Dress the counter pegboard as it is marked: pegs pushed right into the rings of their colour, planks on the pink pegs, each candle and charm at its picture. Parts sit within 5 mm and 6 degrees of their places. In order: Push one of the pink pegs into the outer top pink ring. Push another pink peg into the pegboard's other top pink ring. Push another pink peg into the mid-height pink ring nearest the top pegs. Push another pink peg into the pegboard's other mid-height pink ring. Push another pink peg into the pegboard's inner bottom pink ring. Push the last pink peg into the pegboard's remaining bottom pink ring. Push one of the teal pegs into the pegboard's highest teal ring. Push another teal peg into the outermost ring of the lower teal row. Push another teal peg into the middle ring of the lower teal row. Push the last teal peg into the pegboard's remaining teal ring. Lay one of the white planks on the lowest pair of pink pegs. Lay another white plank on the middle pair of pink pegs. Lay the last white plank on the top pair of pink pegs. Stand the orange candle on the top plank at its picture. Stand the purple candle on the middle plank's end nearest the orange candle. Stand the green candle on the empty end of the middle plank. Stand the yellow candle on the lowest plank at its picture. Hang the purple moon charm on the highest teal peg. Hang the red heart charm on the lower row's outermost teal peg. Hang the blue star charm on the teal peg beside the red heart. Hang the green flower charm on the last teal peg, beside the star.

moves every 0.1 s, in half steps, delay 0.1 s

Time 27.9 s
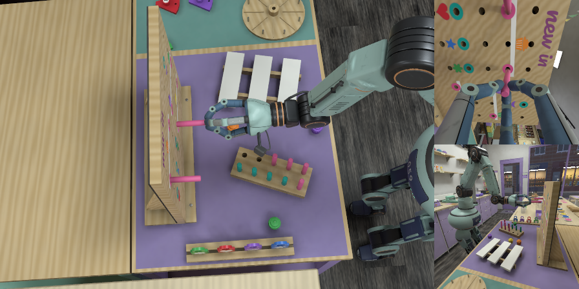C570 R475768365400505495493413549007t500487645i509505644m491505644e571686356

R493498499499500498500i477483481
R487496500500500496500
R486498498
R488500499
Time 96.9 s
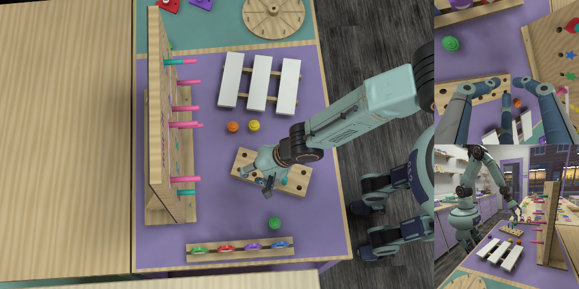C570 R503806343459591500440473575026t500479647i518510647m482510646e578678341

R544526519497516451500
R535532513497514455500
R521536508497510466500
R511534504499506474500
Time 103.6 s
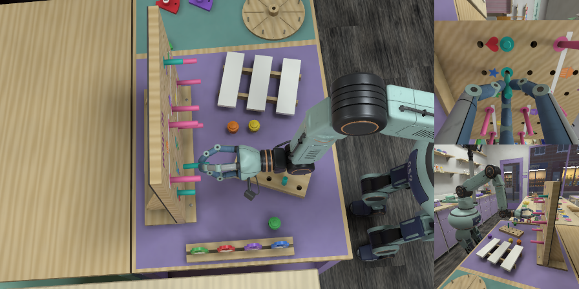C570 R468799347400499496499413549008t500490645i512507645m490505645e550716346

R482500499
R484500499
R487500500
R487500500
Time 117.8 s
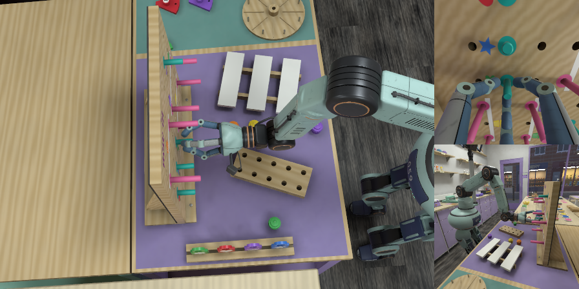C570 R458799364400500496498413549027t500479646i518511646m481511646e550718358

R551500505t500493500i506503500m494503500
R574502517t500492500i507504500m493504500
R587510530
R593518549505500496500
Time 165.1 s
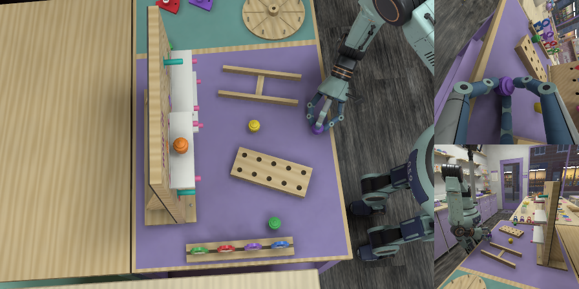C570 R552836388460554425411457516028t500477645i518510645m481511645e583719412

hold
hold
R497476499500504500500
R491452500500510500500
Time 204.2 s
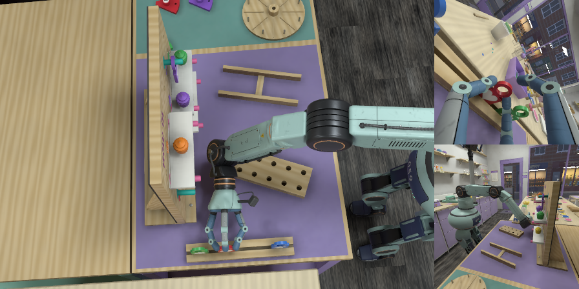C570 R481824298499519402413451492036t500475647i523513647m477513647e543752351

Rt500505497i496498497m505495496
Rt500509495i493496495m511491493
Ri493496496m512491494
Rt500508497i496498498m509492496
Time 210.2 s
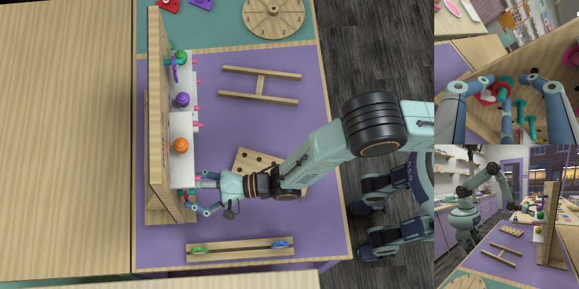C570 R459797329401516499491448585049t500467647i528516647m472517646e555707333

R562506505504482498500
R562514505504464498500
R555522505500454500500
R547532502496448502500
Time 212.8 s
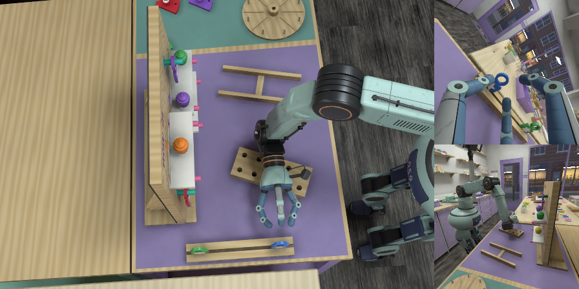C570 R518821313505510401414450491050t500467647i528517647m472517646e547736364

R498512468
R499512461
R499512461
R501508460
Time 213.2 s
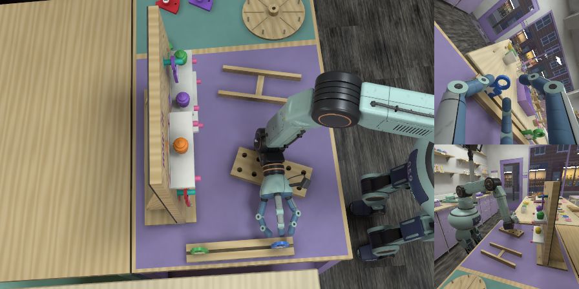C570 R518823306505510401414450491050t500467647i528517647m472517646e546737360

R501504464
R502502479
hold
R500500500
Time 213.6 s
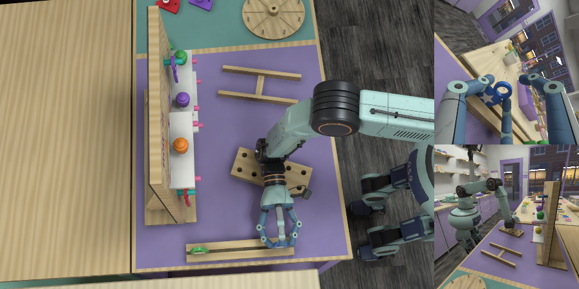C570 R518824300505510401414450491050t500467647i528517647m472517646e545738355

Rt500506500i495497500m504497500
Rt500512500i490494500m510494500
Rt500512500i490494500
Rt500513500i489494500m510494500
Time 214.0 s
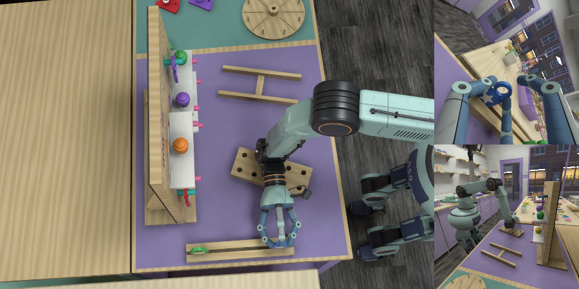C570 R518824300505510401414450491034t500476647i521513647m477514647e545737355

Rt500502499i498499499m502498499
Rt500504497i495497497m507494496
Rt500508494i492495494m513490492
Rt500510495i491494495m513490493
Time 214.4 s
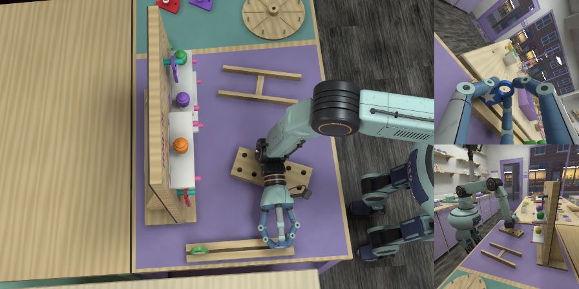C570 R518824300505510401414450491028t500477646i516509645m479514646e545737355

Rt500506497i496498498m507493496
Ri497500498
hold
hold
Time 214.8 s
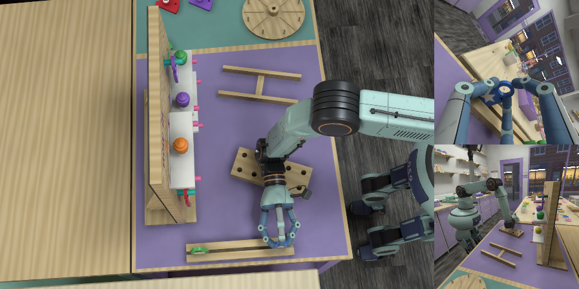C570 R518824300505510401414450491028t500477646i516509644m479513646e545737355

hold
R500480500
R498458501500504500500
R491448509500516500500i497499499m507492496
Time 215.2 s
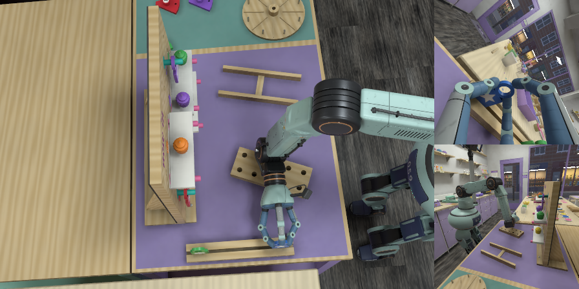C570 R517820300504510401414450492028t500478646i516510644m479513646e546733355

R481448520500530500500
R467454533500540500500
R455464545500548500500
R448470555500552500500
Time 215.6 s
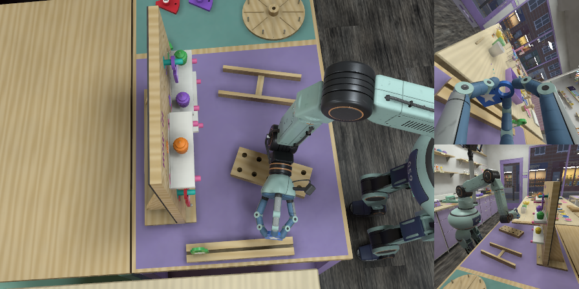C570 R511811305480510403414451513028t500477646i516510644m479513646e549723358

R447476557500552500500t500507498i496500500m508492496
R448482559501552502500
R450484558499552503500t500507497i496499499m509491495
R451484560498554501500t500509496i494498497m511490494
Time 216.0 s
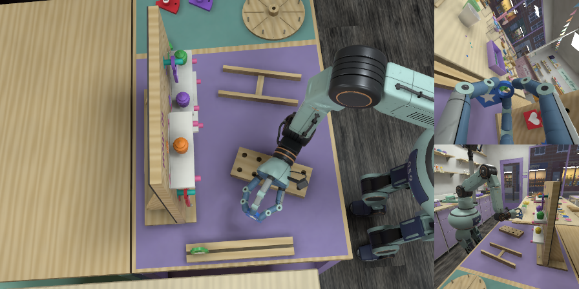C570 R498806320440510421428450548028t500477646i516510645m478513646e553715362

R453482559500554500500t500510496i493497497m512489494
R454482559500552500500
R454482559500554500500
R454484554501552502500i494498498
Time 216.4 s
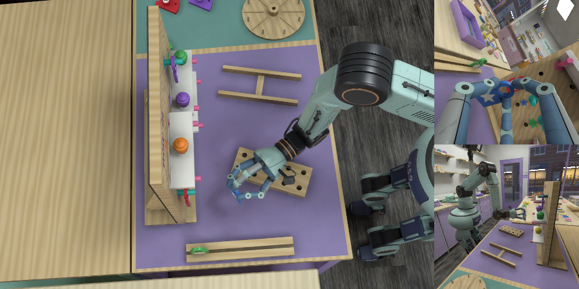C570 R488802333417510446449450570028t500478646i515510644m478512646e554711361

R453484550501552502500
R451484542500550500500
R449484532500548500500
R453490517500538500500
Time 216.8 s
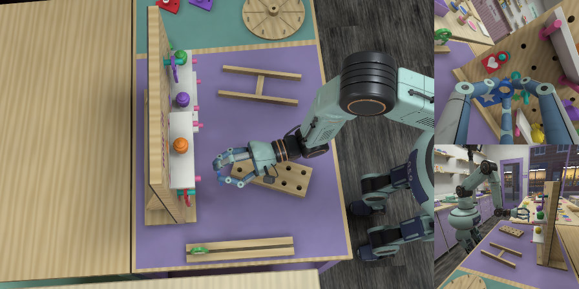C570 R476798346402510484481449584028t500478646i515510645m478512646e554708351

R459494506500526500500
R472496502500514500500
R486498498
R495500498t500508497i497499499m510491495
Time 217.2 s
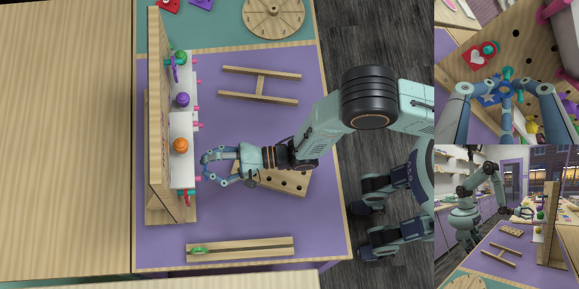C570 R470798347401510496492450586028t500478646i515510645m478512646e554708347

Rt500506498i499500500m508492496
Rm509492496
hold
hold
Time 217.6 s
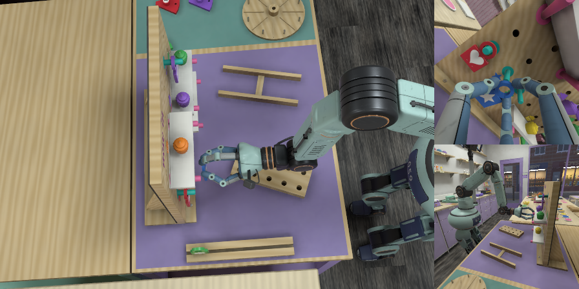C570 R470798347401510496492449586028t500477646i516510645m478512646e554708346

R483498497505502502500
R467498495510502502500
R465500496
R469500499502500499500
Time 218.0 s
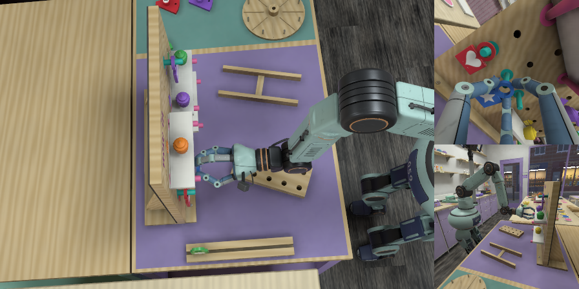C570 R464797346400509498493446584028t500477646i516510645m478512646e553709345

R471500498
R472500497
R477502497
R485504500
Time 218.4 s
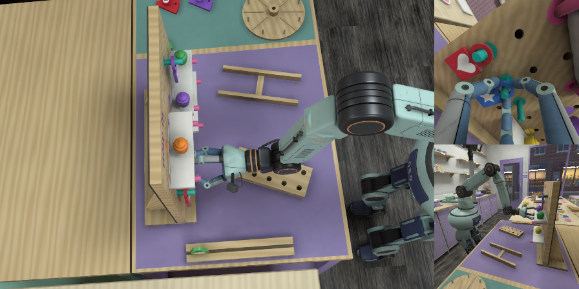C570 R458798346400509498493446584028t500477646i516510645m478512646e552711345

hold
R498500501
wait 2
Rt500505498i499500500m507493497
Rt500502499m502498499
Rt500499500i501501500m499501500
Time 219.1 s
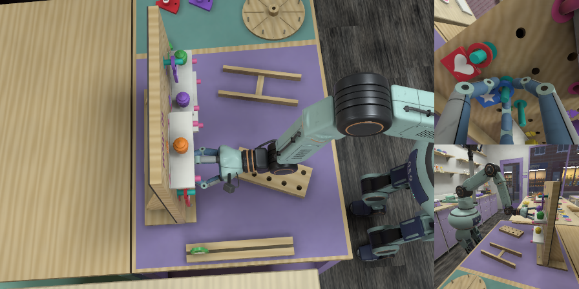C570 R457798346400509498493446584029t500477646i516510645m478513646e552712345

Rt500497500i503502500m497502500
Rt500495500i505503500m496502500
Rt500491500i510505501m493504500
Rt500493500m495503500
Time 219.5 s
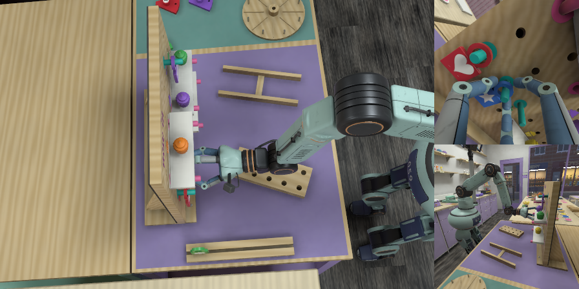C570 R457798346400509498493446584037t500473646i519512645m475515646e552712345

Rt500496500i507503501m498501500
hold
R500496500
R500492500i501501500
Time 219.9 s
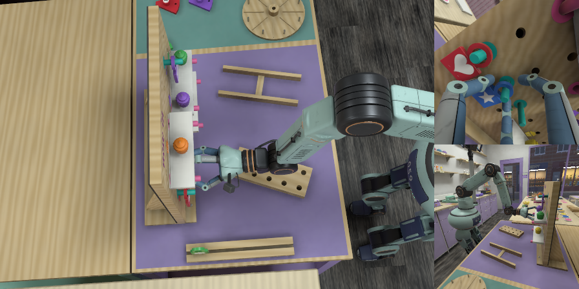C570 R457798346400509498493446584048t500468646i527516646m472517646e552712345

hold
R500498500
hold
hold
R522500501
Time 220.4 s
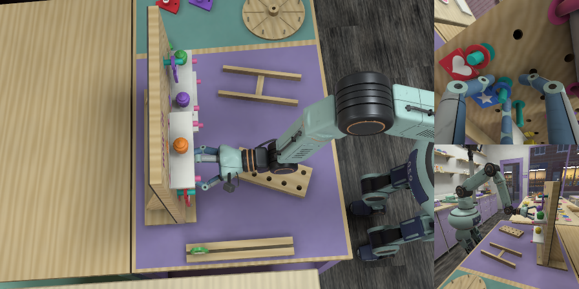C570 R457797346400509498493446584049t500468646i528516646m472516646e552711345

R548500500499500498500t500505500i496498500m504498500
R567502482491504486500
R572506460484508474500i496498500m504498500
R559510433480512465500t500504500i496497500m504498500
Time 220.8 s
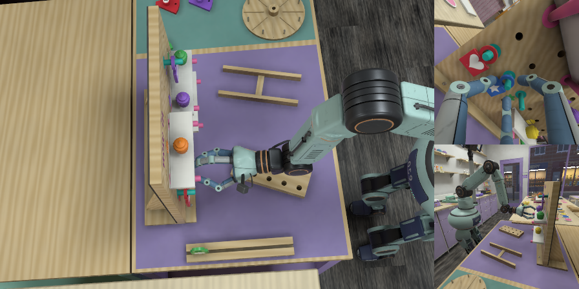C570 R468797344401516499491450586042t500472646i525515646m475515646e555706344

R547518410477514460500t500501500i499499500m501499500
R533522399476514458500t500505499i494496498m505497498
R522526395474514457500t500502499i498499499m502499499
R511530396474514457500t500505499i493496498m507496498
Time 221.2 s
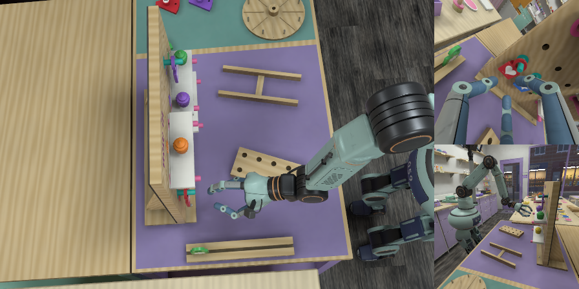C570 R478802324410544503488469594034t500475646i521512646m478513646e563695330

R504536399476512458500t500500501i500500501m500500501
R492540407477512460500t500504499i495497499m505497499
R484544422479512464500t500497501i503502502m497501502
R478542448483508473500i503502501
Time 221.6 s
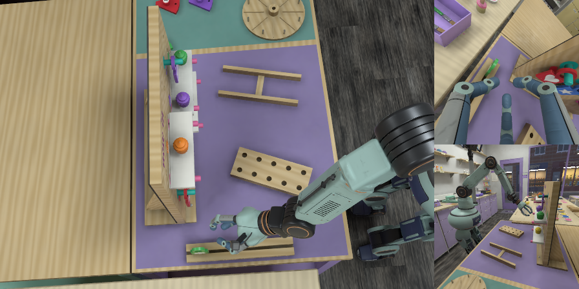C570 R478813302430571501493492599026t500478645i518510645m482511645e565696318

R477534473487504482500
R482520491493502490500
R493510499
hold
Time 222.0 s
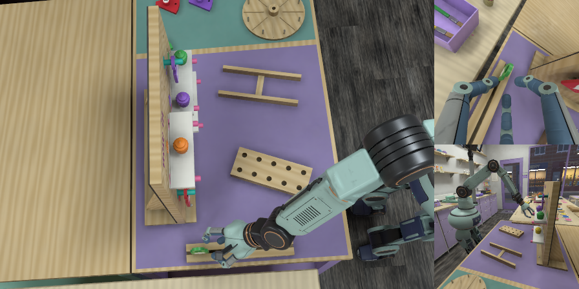C570 R474818298436577498495499600033t500475647i521512646m479512647e563700317

R498500501
hold
hold
hold
R487516500
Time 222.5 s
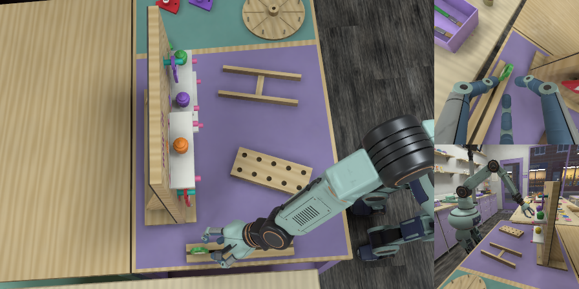C570 R474818298436577498495499600034t500475647i521513647m479512647e562700317

R473534499
R464542499
R464540499
R466540498498498501500
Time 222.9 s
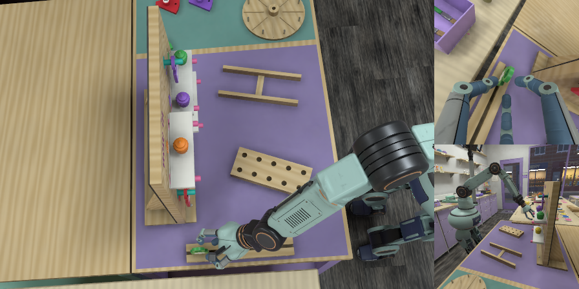C570 R469824298436577498495499600034t500475647i521513647m479512647e558707317

R471536498
R482520499
hold
hold
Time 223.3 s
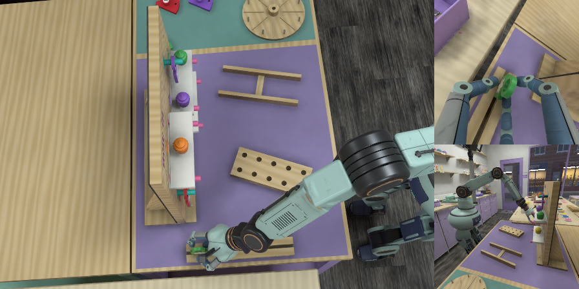C570 R463831297436577497494499600034t500475647i521513647m479512647e554715317

R500500500t500505500i496497500m505498500
hold
Rt500505500m505497500
Rt500505500i496498500m505497500
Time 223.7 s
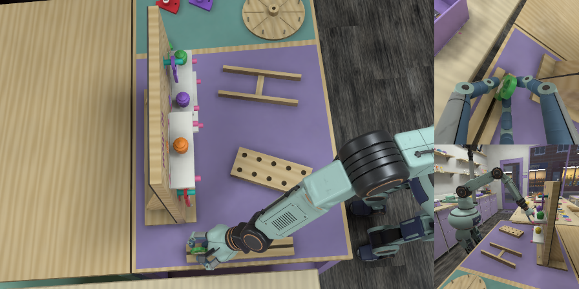C570 R463831297436577497494499600026t500479647i519510647m482511647e554715317

Rt500505500i496498500m505497500
Rt500505500i496498500m505497500
Rt500505500i495498500m505497500
Rt500505500i496498500m505497500
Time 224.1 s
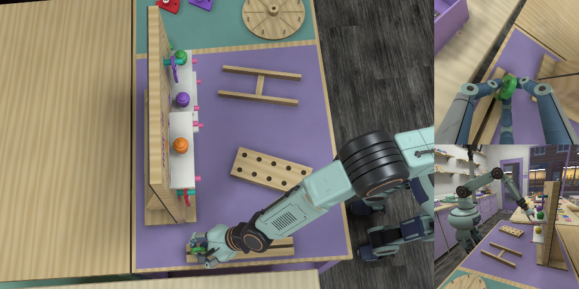C570 R463831297436577497494499600017t500484647i515509647m487508647e554715317

Rt500500499i495497500m501499500
Rt500502499i498498499m503498498
Rt500507497i494495496m508495495
Rt500512495i491494493m512492492
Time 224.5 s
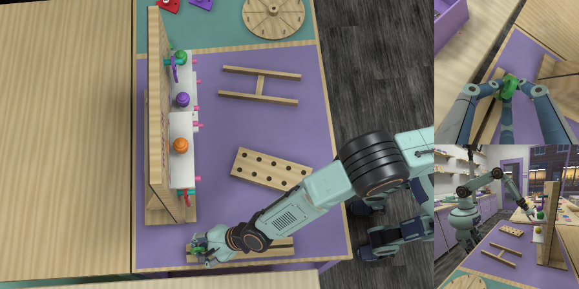C570 R463831297436577497494499600010t500485647i511507647m490507647e554715317

Rt500512494i489493493m512491492
Rt500512494i491493494m508491494
Ri493493496
Ri494493496m506491495
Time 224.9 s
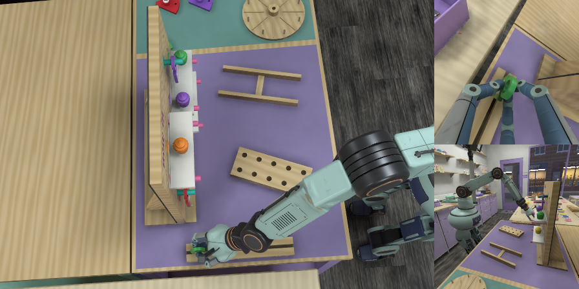C570 R463831297436577496494499600004t500487646i507506644m494506645e554715317

Rm506490495
R504500500
R520500500i495492496
R536498501
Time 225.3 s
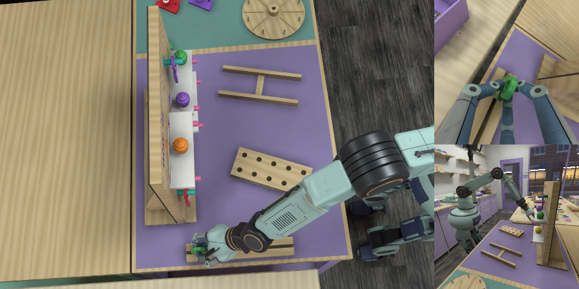C570 R463831297436577497494499600004t500487646i507506644m494506645e554715317

R547498502m505489495
R550500503
R551500505
R551500505
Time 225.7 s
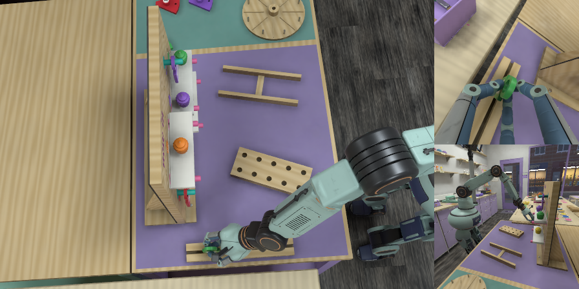C570 R474831298436577496494499600004t500487647i507506644m494505645e558709316

R553500504i496492497m504489496
R551500505
R551500505
R550500503
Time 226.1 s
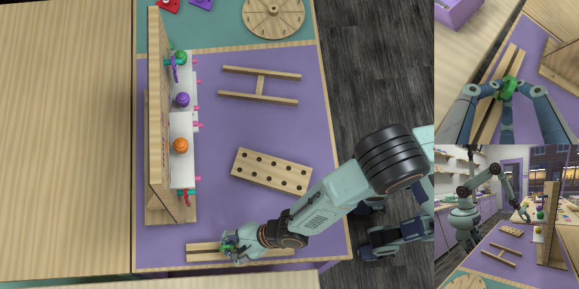C570 R484831299436577496494500600004t500486647i507505645m494505645e560705315

R546498503t500514493i497492496m503489495
R539500504
R523502503
R507504501t500510495i498495498m504494497
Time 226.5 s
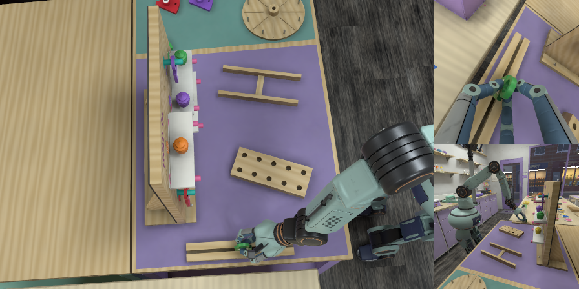C570 R495830299436577496494499600004t500486647i507505645m494504645e562701314

Rt500504498i499498499m501497499
Rt500499500i501500500m499500500
Rt500497500i503501500m497501500
Rt500495500i505502500m495502500
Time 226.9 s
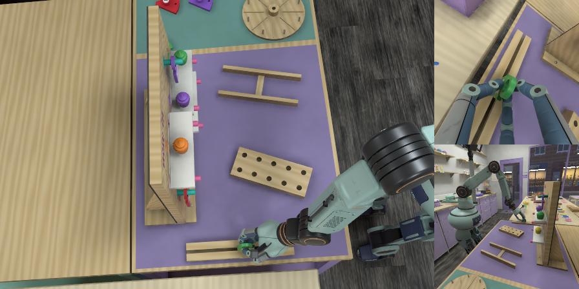C570 R495831300436577497494499600006t500485647i508506645m494505645e562702314

Rt500491499i511506501m487507500
Rm488506501
Rt500497499
Ri503502501
